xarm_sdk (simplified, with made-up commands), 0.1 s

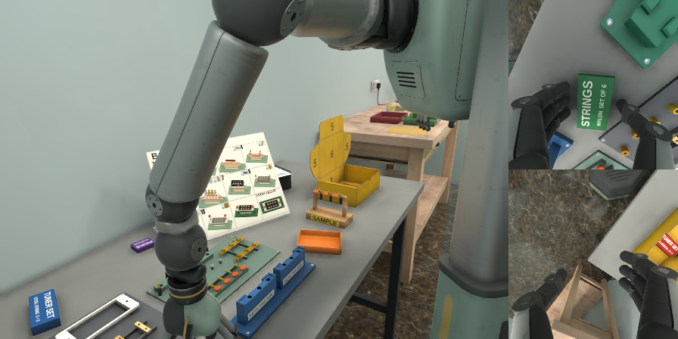R 525 -302 256, 0 0 -100, 8 100 0, 79, tips 0 -49 145, 23 48 147, 0 48 147, -23 48 147. L -114 571 19, 0 -4 -100, 17 98 -4, 70, tips 0 45 145, 23 -43 147, 0 -43 147, -23 -43 147. Base. Camera -596 543 516, 94 -15 -31, -17 -98 -4
right.set_servo_cartesian([525.3, -302.2, 256.3, -179.8, 0.0, 175.1])
right.set_gripper_position(536)
right.move_thumb(0.0, -49.4, 145.2)
right.move_index(23.0, 47.9, 146.7)
right.move_middle(0.0, 47.8, 146.9)
right.move_ring(-23.0, 47.9, 146.5)
left.set_servo_cartesian([-113.6, 571.2, 18.7, -177.8, 0.2, 170.2])
left.set_gripper_position(470)
left.move_thumb(0.0, 44.7, 144.9)
left.move_index(23.0, -43.1, 146.6)
left.move_middle(0.0, -42.8, 146.7)
left.move_ring(-23.0, -42.9, 146.6)
base.move(0.0, 0.0, 0.0)

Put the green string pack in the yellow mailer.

right.set_servo_cartesian([525.3, -302.4, 256.4, -179.9, 0.0, 175.1])
right.set_gripper_position(540)
right.move_thumb(0.0, -49.8, 145.1)
right.move_index(23.0, 48.3, 146.7)
right.move_middle(0.0, 48.1, 146.9)
right.move_ring(-23.0, 48.3, 146.5)
left.set_servo_cartesian([-113.5, 571.1, 17.9, -178.1, 0.1, 170.2])
left.move_thumb(0.0, 44.6, 144.2)
left.move_index(23.0, -42.5, 146.4)
left.move_middle(0.0, -43.0, 146.6)
left.move_ring(-23.0, -43.3, 146.6)
base.move(0.0, -0.2, 0.0)
